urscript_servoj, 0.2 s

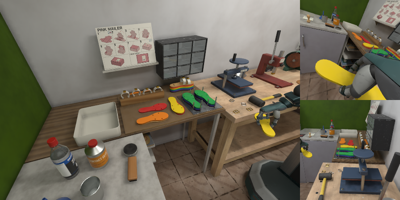R joints 20 23 139 -23 30, 491 -126 997, 23 24 -94, 72 -69 0, 26, tips 16 18 124, 15 74 125, 6 45 63. Torso joints 731. Base. Camera 1253 252 1581, -23 -81 -54, -95 31 -6
servoj([0.3507, 0.3946, 2.4318, -0.4027, 0.5314])
rq_move(185)
set_thumb([0.016, 0.018, 0.124])
set_index([0.015, 0.074, 0.125])
set_middle([0.006, 0.045, 0.063])
set_torso([0.731])
set_base([0.000, 0.000, 0.0000])

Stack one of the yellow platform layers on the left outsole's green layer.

servoj([0.3751, 0.3997, 2.3940, -0.3706, 0.4794])
rq_move(224)
set_thumb([0.016, 0.028, 0.123])
set_index([0.016, 0.064, 0.124])
set_base([0.000, 0.000, 0.0006])
